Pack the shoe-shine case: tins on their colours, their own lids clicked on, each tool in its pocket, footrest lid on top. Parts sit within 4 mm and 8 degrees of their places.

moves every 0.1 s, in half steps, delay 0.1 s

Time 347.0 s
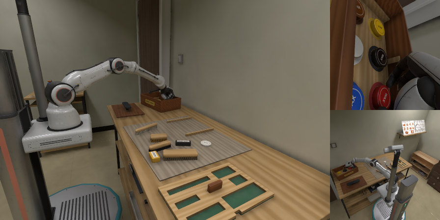C517 R512601631545589500504498600029t521531655i524599655m509564589r486561580l469559572e420512525

R498502494
hold
hold
Rt501510497i501491497
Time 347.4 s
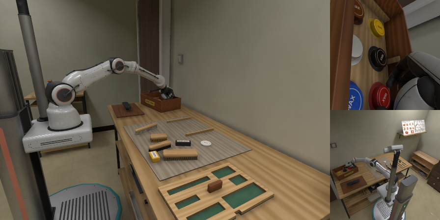C517 R512601631544590500504499600029t522532655i523600656m509564589r486561580l469559572e420511525

R498502494t499500500i500499500
R498500494t499499502i500501500
R499498496t498498504i499502502
Rt498497505i499502503
R498494497t497498505i499502505
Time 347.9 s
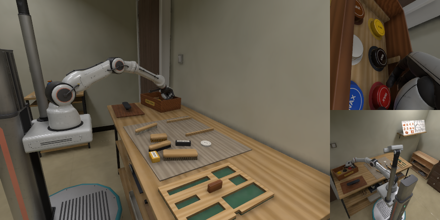C517 R512601630544590499504499600030t521531657i523601656m509564589r486561580l469559572e420511525

R498492497t498499502i499502505
R499492498t499500501i499502505
R500494497i500501502
Rt500499501i500501501m500499503r500499502l500499502
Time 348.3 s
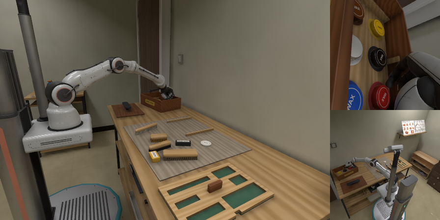C517 R512600630544590499504499600034t518529661i522604663m509564589r486561580l469559572e420511525

Rt503499501m500499508r500496505l500498505
Rt503499501m500499508r501497509l500497508
Rm500500509r500499506l501499506
Rt501499500m500499508r500500503l501500503
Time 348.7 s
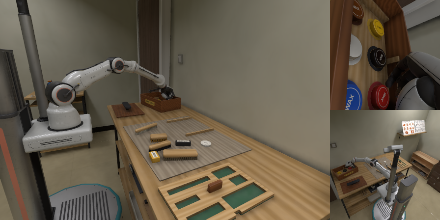C517 R512600630544590499504499600035t521528663i522605664m509563596r486557585l469557577e420511525

Rm500499506r499500503l501500502
R499498496l500500502
Rm500500502r500500503l500500502
R499496496r500500503l501500502
